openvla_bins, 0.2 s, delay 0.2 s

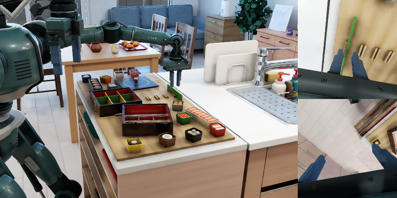R -210 -92 863, 0 93 37, 18 -36 92, 110. L 125 -73 1587, -1 93 37, -94 12 -32, 22. Base. Camera 590, 0 -93 -37

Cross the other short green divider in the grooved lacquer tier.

128 128 128 128 128 128 255 128 133 129 128 128 128 51 128 128 128
